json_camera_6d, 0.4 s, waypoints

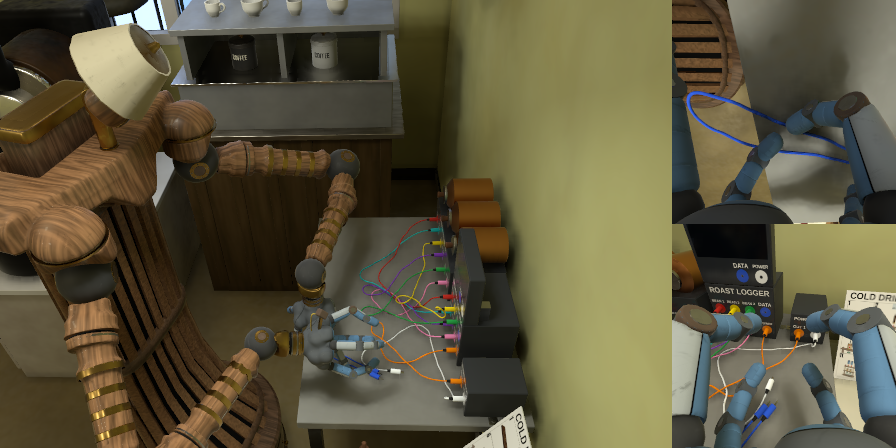R 93 301 1400, 98 2 18, 0 99 -11, 76, tips 0 -48 179, 48 0 179, 0 48 179, -48 0 179. L -56 349 1645, 4 77 64, 79 -42 45, 13, tips 0 17 161, 142 0 161, 0 -15 160, -145 0 159. Base. Camera 1328, -5 -77 -64
{"right": {"position": [0.093, 0.301, 1.400], "rotation": [0.180, -0.104, -0.978, -0.005, 0.994, -0.107], "gripper": 0.076, "thumb": [0.000, -0.048, 0.179], "index": [0.048, 0.000, 0.179], "middle": [0.000, 0.048, 0.179], "ring": [-0.048, 0.000, 0.179]}, "left": {"position": [-0.056, 0.349, 1.645], "rotation": [-0.609, -0.488, 0.625, 0.792, -0.416, 0.447], "gripper": 0.013, "thumb": [0.000, 0.017, 0.161], "index": [0.142, 0.000, 0.161], "middle": [0.000, -0.015, 0.160], "ring": [-0.145, 0.000, 0.159]}, "base": [0.000, 0.000, 0.000]}

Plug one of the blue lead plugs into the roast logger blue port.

{"right": {"position": [0.092, 0.301, 1.399], "rotation": [0.185, -0.105, -0.977, -0.009, 0.994, -0.108], "gripper": 0.077, "thumb": [0.000, -0.048, 0.179], "index": [0.048, 0.000, 0.179], "middle": [0.000, 0.048, 0.179], "ring": [-0.049, 0.000, 0.179]}, "left": {"position": [-0.056, 0.359, 1.652], "rotation": [-0.612, -0.486, 0.623, 0.789, -0.418, 0.449], "gripper": 0.013, "thumb": [0.000, 0.017, 0.163], "index": [0.146, 0.000, 0.158], "middle": [0.000, -0.017, 0.163], "ring": [-0.146, 0.000, 0.157]}, "base": [0.000, 0.000, 0.000]}
